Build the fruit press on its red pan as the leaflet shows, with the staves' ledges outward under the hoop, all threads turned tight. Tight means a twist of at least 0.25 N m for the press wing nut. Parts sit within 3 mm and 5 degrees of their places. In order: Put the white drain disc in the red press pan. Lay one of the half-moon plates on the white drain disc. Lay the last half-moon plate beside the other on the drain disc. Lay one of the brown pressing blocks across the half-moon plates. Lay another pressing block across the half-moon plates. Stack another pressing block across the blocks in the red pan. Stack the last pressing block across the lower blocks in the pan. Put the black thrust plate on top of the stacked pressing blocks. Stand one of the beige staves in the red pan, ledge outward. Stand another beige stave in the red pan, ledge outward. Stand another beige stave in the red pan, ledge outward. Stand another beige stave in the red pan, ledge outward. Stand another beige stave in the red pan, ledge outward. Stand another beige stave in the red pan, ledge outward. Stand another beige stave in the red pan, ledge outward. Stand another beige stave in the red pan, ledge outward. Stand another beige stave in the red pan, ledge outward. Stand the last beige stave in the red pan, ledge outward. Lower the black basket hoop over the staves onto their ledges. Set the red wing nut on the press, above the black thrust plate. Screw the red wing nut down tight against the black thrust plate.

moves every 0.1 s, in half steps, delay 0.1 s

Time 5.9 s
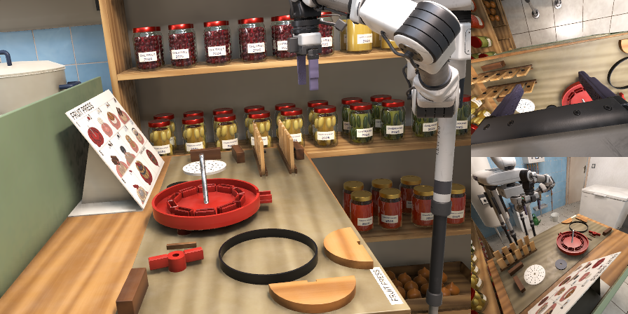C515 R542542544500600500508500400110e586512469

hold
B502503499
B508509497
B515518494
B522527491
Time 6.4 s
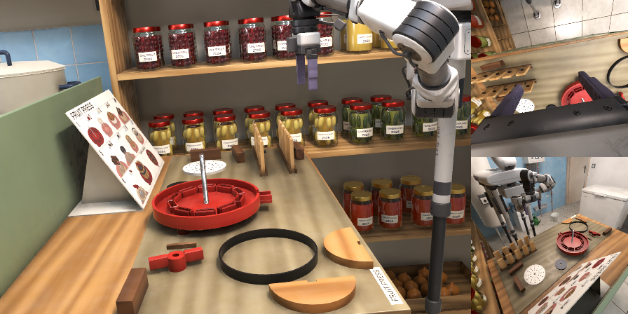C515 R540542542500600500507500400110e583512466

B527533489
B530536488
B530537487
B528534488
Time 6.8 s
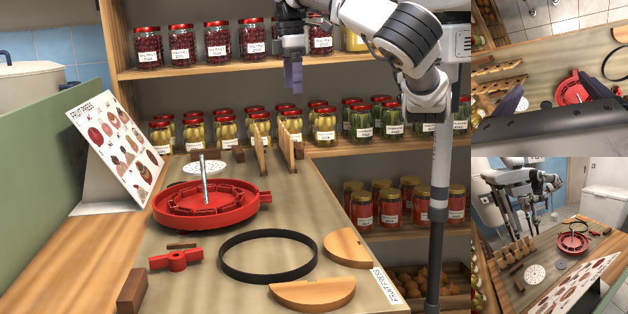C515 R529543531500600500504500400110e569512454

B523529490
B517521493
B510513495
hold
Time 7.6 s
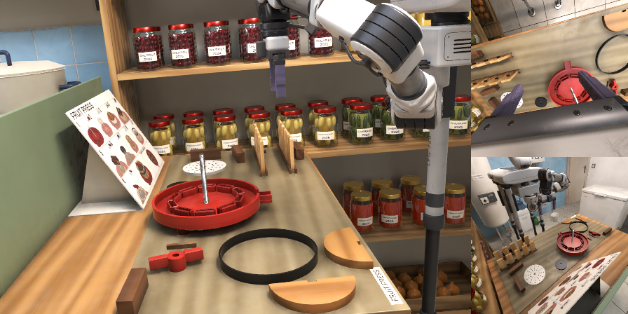C515 R522542524500600500501500400110e560512447

hold
hold
R487504518500494500460
R472510534501486503460
R465516544501470506460e462496526
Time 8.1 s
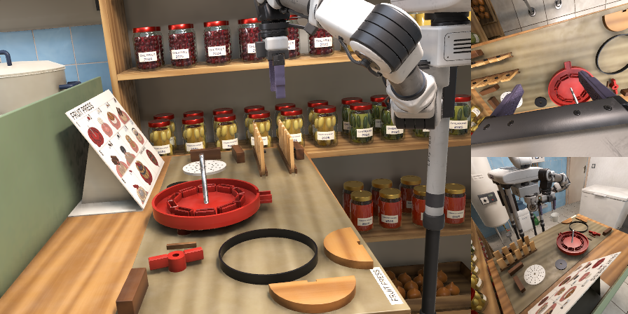C515 R520543526500600500504500400110e558510449

R463522543503452511460e463504524
R462530545504438512473e457514523
R460536548506430513500e448524526
R456538551509426515500e450522527
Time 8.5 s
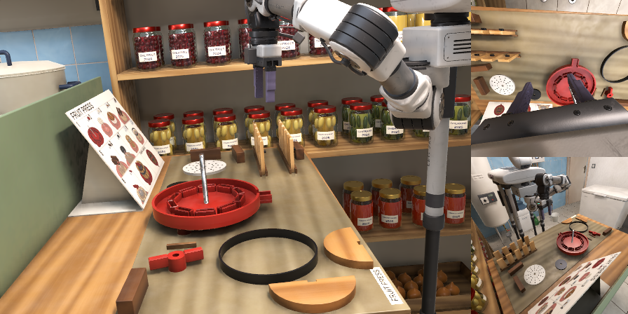C515 R512548536493600501540504408063e548513455

R455540552512424515500e456518529
R456538551512424515500e452526531
R458540552515426514500e455522533
R456542551518426513500e455528533
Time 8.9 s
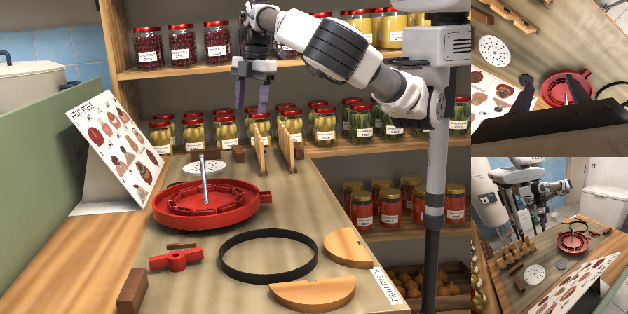C515 R503557547482598501581516443063e538517462

R457540549519426514500e460524534
R459540550522426514500e466516535
R459540550522426514500e460528537
R459542550525428513500e460534537
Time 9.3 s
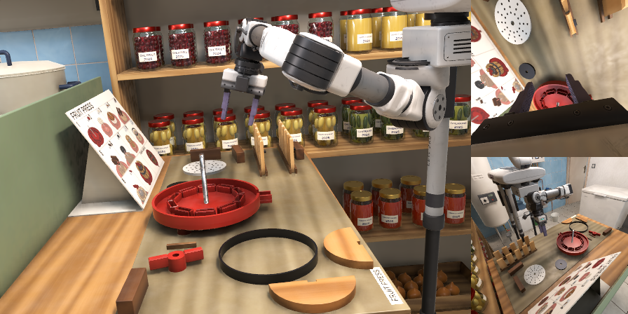C515 R494566557471596502596529495063e530522470

R457544549528428513500e467526538
R459542547529428514500
R460542548530430512500
R460542548532430513500
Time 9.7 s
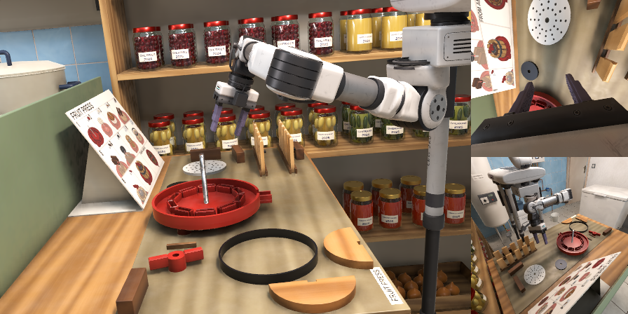C515 R485575568461592503581533549063e523526478

R459544547535432512500
R459544547536432513500
R460544548537434512500e473542540
R461544547539436510500
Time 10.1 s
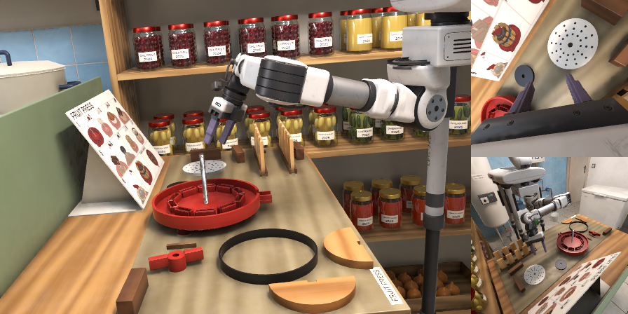C515 R477584578451587504544521587063e518533487

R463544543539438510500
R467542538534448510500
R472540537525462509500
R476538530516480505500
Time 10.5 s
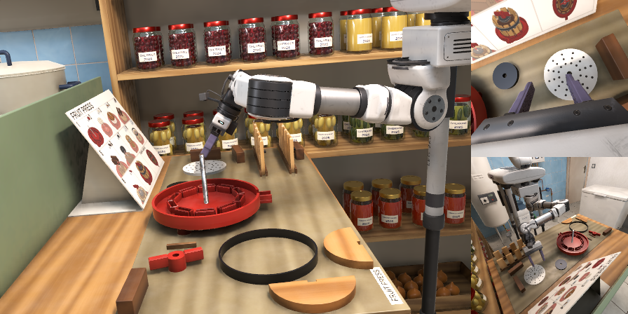C515 R469593587444583504505498600063e514542495

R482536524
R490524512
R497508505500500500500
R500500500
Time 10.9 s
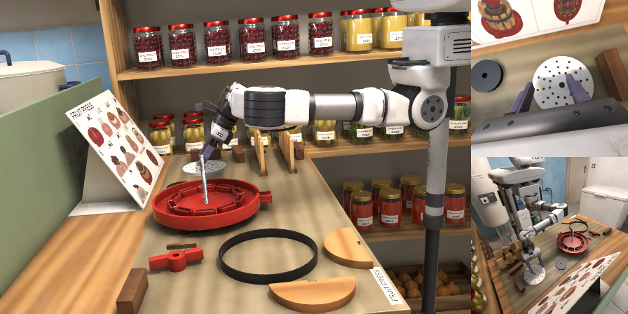C515 R466600591443582505499493600063e512545499

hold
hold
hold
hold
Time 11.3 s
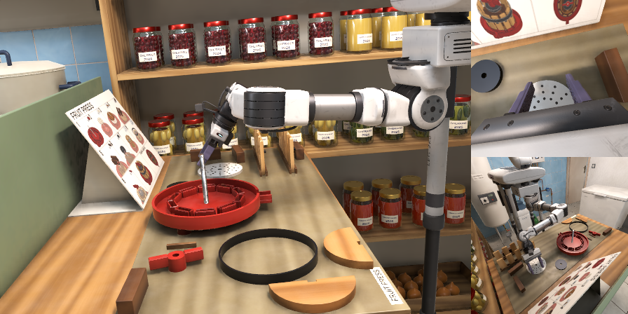C515 R466599591443582505499493600063e512545499

hold
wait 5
R506500490498510499500
R516502479498522496500
R523502472499538494500
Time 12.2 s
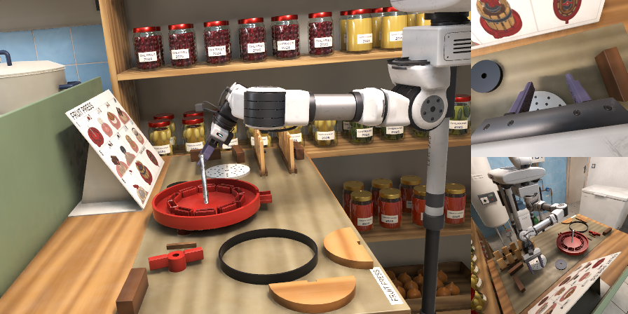C515 R467600590443582507504494600063e513545494

R525502471499548494500
R530502467500558496500
R531502465501562498500
R528502466503558502500
